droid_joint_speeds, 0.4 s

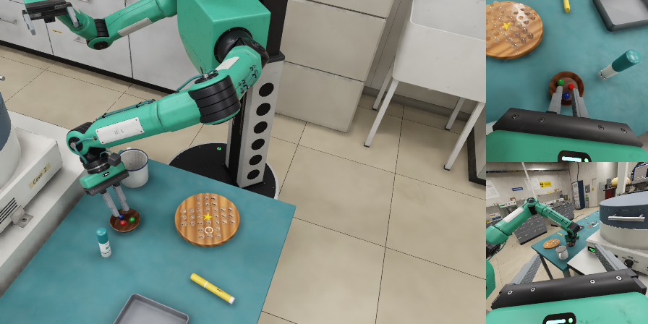R joints 57 20 -23 101 -75 74 -28, 577 -19 312, -5 99 -15, 100 5 -3, 110. L joints -58 131 36 99 87 -91 -32, 550 495 42, -19 58 -79, 95 30 -1, 20. Torso joints 548. Camera 659 1272 1001, -37 -60 -71, -90 44 9

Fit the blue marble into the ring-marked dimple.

[0.00, 0.00, 0.00, 0.00, 0.00, 0.00, 0.00, 0.00, -0.07, 0.02, -0.01, -0.03, -0.02, 0.06, 0.02, 0.82, 0.000]
